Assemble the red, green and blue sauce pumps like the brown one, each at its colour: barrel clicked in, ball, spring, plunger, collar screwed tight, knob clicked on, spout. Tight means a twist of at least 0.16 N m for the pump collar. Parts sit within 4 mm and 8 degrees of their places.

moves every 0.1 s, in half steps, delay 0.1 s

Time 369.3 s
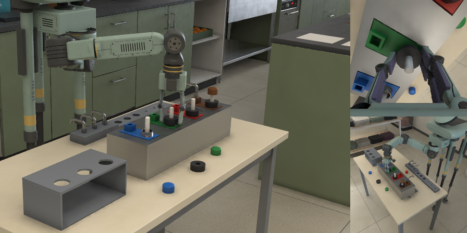C519 R499651697501600500599499483047e410604704

R498500498500606502500e499468510
R498500498500604502500
R498500498500608502500
R498500498500604502500e500492504
R498500498500606500500e500502500
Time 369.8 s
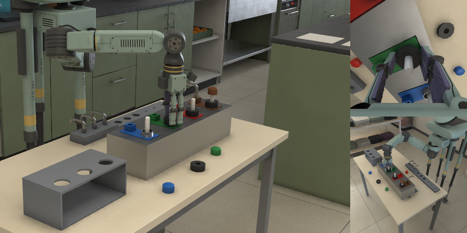C519 R499651697501600500541500409047e409597706

R498500498502606500500
R498500498502604500500e500498500
R496500498502606500500e500504498
R498500498502604500500
R498500500502604500500e500506498
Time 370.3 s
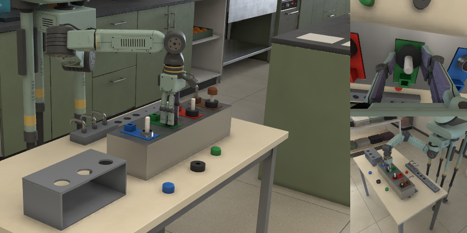C519 R499651697500600499448500415047e409597706

R498500500502606500500e498510496
R498500500502606500500
R498500500500604498500e496504498
R498500500500604498500
R498500500500604498500e496500500
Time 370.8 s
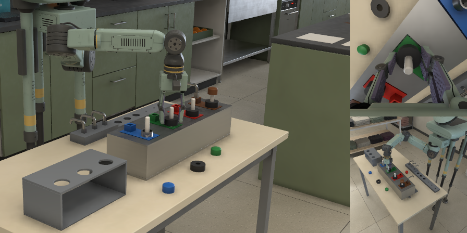C519 R499652697500600500400500496047e410596706

R498500500500602498500e498510496
R498500500500604498500
R500500500500606498500
R500500500500600500500e498480508
R500500500500560500500
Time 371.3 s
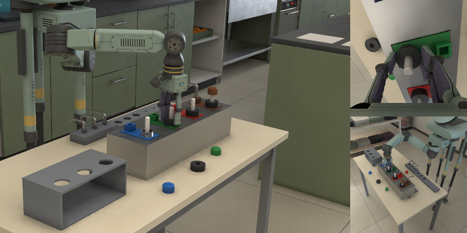C519 R499652697500600500441500581047e409595707

hold
hold
hold
R500500498498498500511
R500500500498488500500
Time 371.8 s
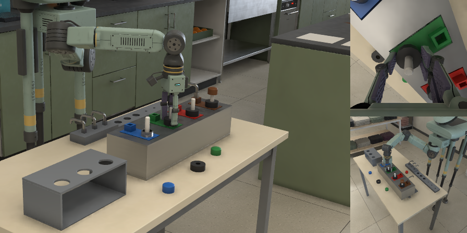C519 R499652697500600500464500593047e409594707

R500500500500454500500
R500500500500418500500
R500500500500400500500
R500500500500398500500
R500500500500396500500
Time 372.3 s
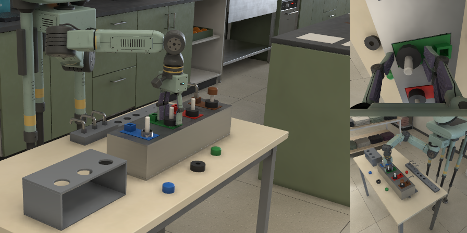C519 R499652697500600500422500563058e409597706

R500502500500398500500
R500500500500394500500
R500500500500394500500
R500500500500396500500e504528492
R500500502500398500500
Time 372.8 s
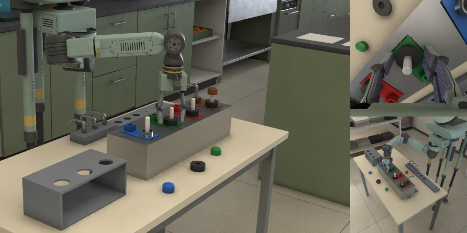C519 R499652697500600500405500470058e410603704

R500502500500398500500
R500500500500396500500
R500500500500396500500e500494502
R500500500500396500500
R500500500498396500500
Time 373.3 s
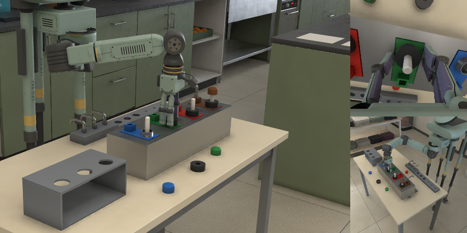C519 R499652697500600500470500405058e410607703

R502500500500396500500
R502500500500396500500e498484504
R500500500500394500500
R498498500500394500500
R500500500500398500500
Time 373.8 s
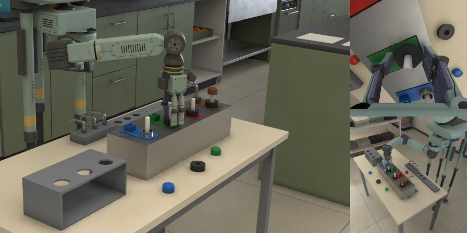C519 R499652697500600500562500422058e410607703

R500502500500396500500e498490502
R500500500500394500500
R500498500500396500500
R500502500500398500500
R500500500500396500500e498492502
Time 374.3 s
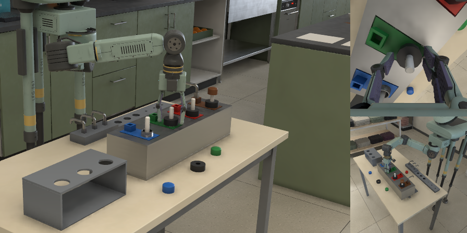C519 R499652697500600500600500507058e410608703

R500498500500398500500e496482504
R500498500500396500500
R500502500500402500500
R500502500500440500500
R500500500500476500500
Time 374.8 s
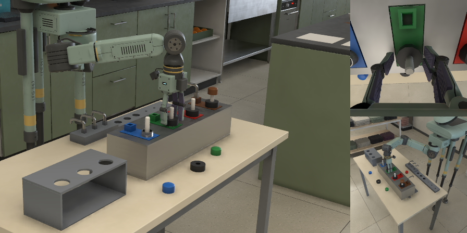C519 R499652697500600500553500585058e411609703

hold
hold
R500500500500504500481
R500500500500512500500
R500500500500548500500
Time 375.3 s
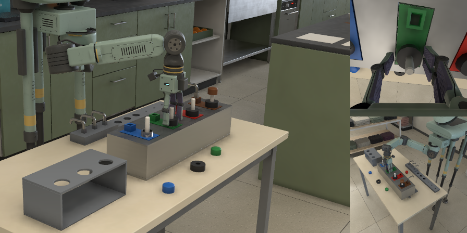C519 R499652697500600500544500590058e411609703

R500500500500586500500
R500500500500602500500
R500500500500606500500
R500500500500606500500
R498500498500606500500e494472508
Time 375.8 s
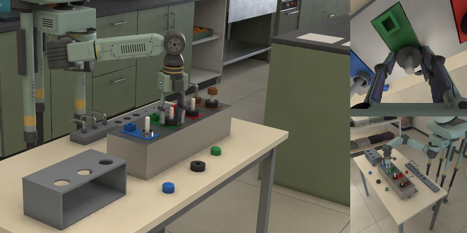C519 R499652697500600500593500537047e410605704

R498500500500608500500
R498500500500608500500
R498500498500606500490
R498500498500606500500
R498500498500608500500e500488504
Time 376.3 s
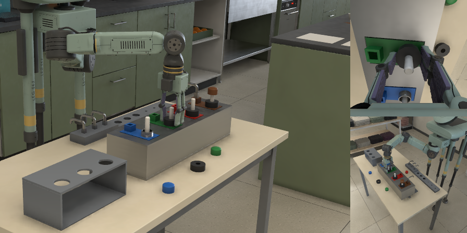C519 R499652697500600500582500443046e409599706

R498500498500608500500e500500500
R500500498500608500500
R500500498500608500500e500504498
R498500498500608500500e500508496
R498500498500610500500
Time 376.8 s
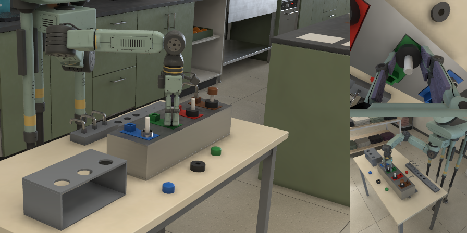C519 R499652697500600500497500400046e409597706

R498500498500606500500e500500500
R500500498500606500500
R500500498500606500500e500496502
R498500498500604500500e500512496
R498500498500582500500
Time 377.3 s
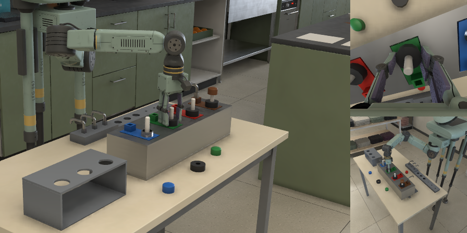C519 R499652697500600500414500449046e409596707

R498500498500562500500
R498500498500550500500
R498500498500550500500e498494502
R498500498500550500500e498514494
R498500498500550500500
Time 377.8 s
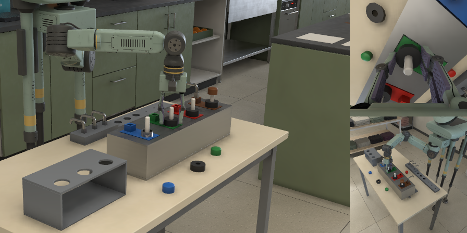C519 R499652697500600500400500507046e409596707

R498500498500548500500e498504498
R498500498500548500500
R498500498500550500500
R498500498500550500500
R498500498500548500500e498512496
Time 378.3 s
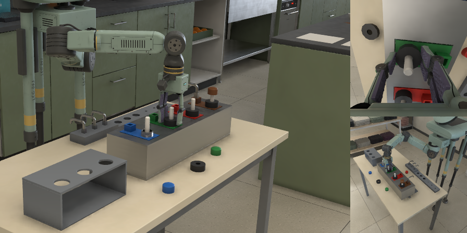C519 R499652697500600500414500551046e409596706

R498500498500548500500e498520494
R498500498500548500500
R498500498500550500500
R498500498500550500500
R498500498500546500500
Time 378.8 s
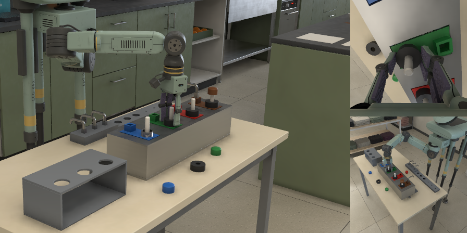C519 R499652697500600500445500583046e410597706

R498500498500530500500
R500500500500494500500
R500500500500486500500
hold
hold
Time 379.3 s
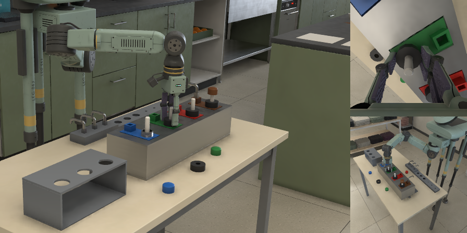C519 R499652697500600500459500591046e410596707

hold
R500500500500498500511
hold
hold
R500500500
hold
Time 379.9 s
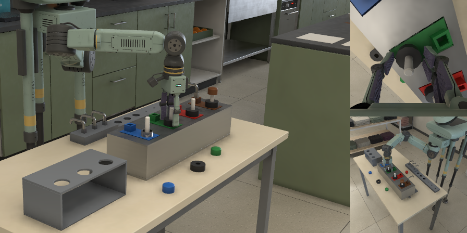C519 R499652697500600500458500591057e410596707

hold
R500478500
R502454500500496500508
R508430494500486500500
R519420483500476500500
R538432466500470500500
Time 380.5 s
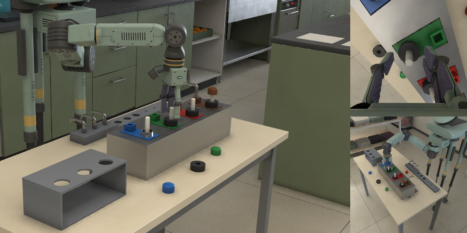C519 R500644696500600500454500589061e411592708

R555460449500466500500
R565494440500466500500
R565522442498466500500
R553552451498466500500
R544572459498466500500
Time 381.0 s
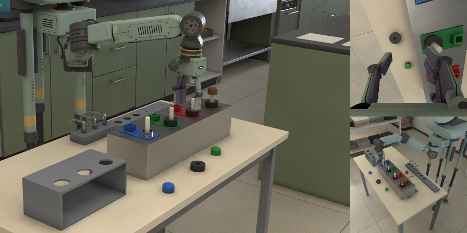C519 R514636684500600501430499571065e430594710

R532590468498468498500
R523600479498472498500
R513604487498476498500
R510598493498478500500
R504578496500484500500
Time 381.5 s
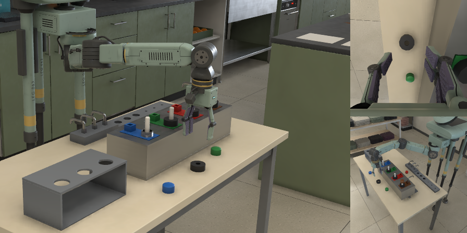C519 R522659677500600501413500549065e437607708

R502554498500490498500
R500528500
R500508500500498500500
R500500500
hold
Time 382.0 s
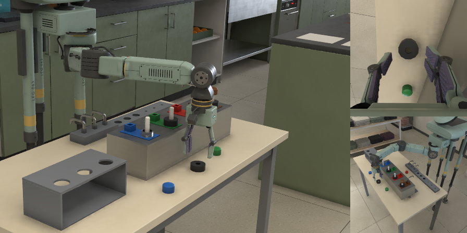C519 R522671676500600501409500541065e437613706

R500504500
R500522498498504500500
R500542498498508500500
R500548500
R500542500
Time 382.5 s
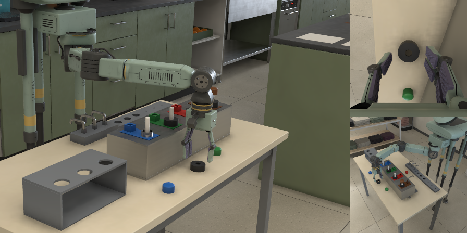C519 R522676676500600500410500544065e437615706

R500526500
R500508500
hold
R500500500500500500460
R500500500500500500460
R500500500500500500460
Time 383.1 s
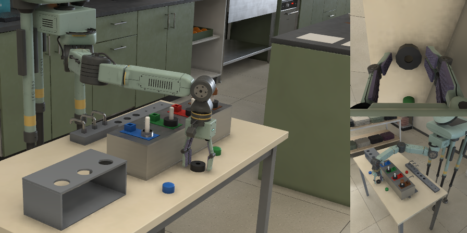C519 R522682676500600500410500544065e437618705

R500500500500500500460
R500500500500500500460
R500500500500500500490
R500500500500500500490
R500500500500500500490
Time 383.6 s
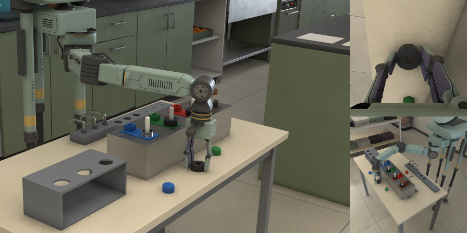C519 R522682676500600500410500544047e437618705

hold
hold
hold
hold
R500476500500496500500
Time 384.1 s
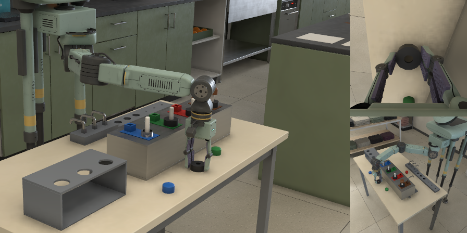C519 R522682676500600500410500544046e437618705

R498448500500492500500
R494418498500484500500
R490402499500476500500
R482394497500472500500
R470394496500468500500
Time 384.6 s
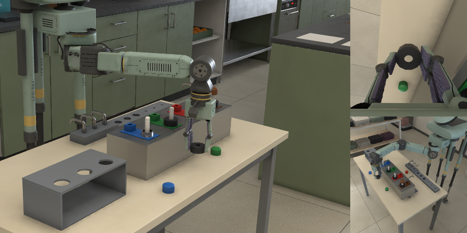C519 R521663676500600499405501531046e436610707

R458400494502466502500
R446412493502466502500
R431422492500464500500
R419436491500462500500e434480494
R409446489500466502500e426484496
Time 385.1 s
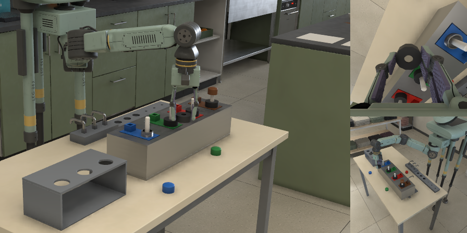C519 R506639674501600499400501499046e426598707

R405460487502470502500
R405478487502468502500
R417498489502468500500
R448518493500474500500
R476528497500480502500
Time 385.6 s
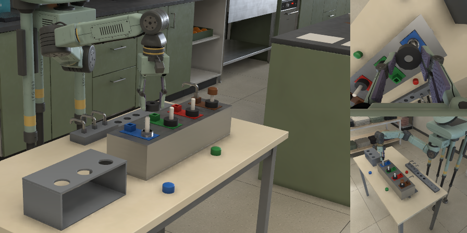C519 R483632671501600500405501470046e405596707

R494522498500488502500
hold
R500500500
hold
R500502500
R500516498
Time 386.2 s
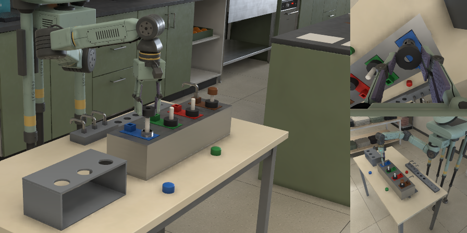C519 R481636671500600500407500463046e401598706

R500530496
R500534498
R500534500
R500534500
R500534500
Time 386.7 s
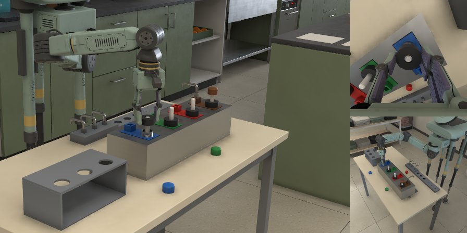C519 R481644670500600500407500463046e400602705

R500536500
R500530500
R500516500
hold
hold
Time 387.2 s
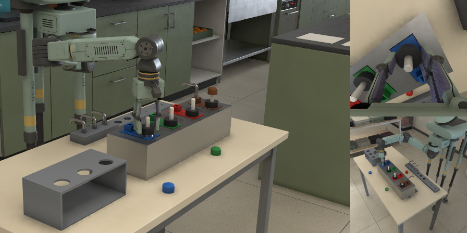C519 R481651670500600500407500463046e399605704

R500504500500542500500
R500504500500584500500
R500504500500600500500
R498504500500602500500
R498504500500602500500
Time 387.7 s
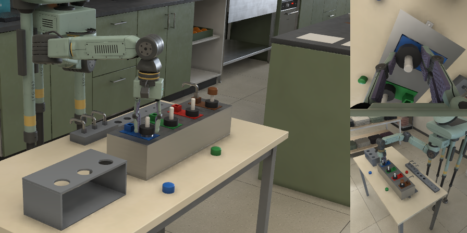C519 R481651670500600500402500519046e399603705

R498504500500604500500
R498504500500604500500
R498504500500604500500
R498504500500602500500e498488504
R498504502500598500500
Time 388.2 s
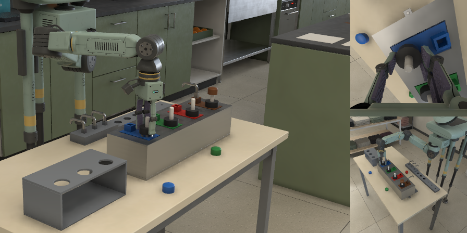C519 R481651670500600500458500591046e399598707

R498504502500562500500
hold
hold
R498502502500502500500
hold
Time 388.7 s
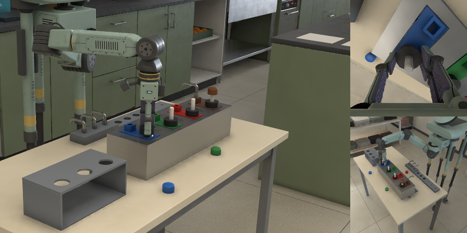C519 R481651670500600500493500600046e399596707

hold
R498502502500498500511
R498500502500488500500
R498500500500454500500
R500500500500418500500
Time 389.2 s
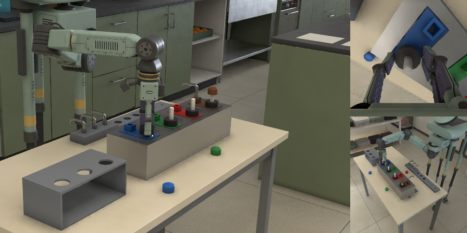C519 R481651670500600500486500599057e399596707

R500500500500400500500
R500498500500396500500
R500500498500394500500
R500500500500396500500
R500500500500396500500
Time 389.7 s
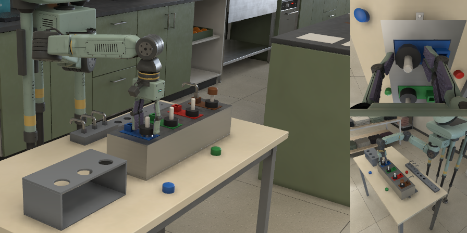C519 R481651670500600500412500547057e399601706

R500500500500398500500
R500500500500396500500
R500500500500396500500
R500500500500394500500
R500502500500394500500
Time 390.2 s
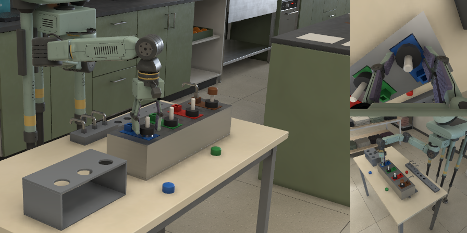C519 R481651670500600500411500454057e399605704

R500500500500396500500
R500500500500396500500
R500500500500396500500e502498500
R500500500500398500500
R500500500500394500500
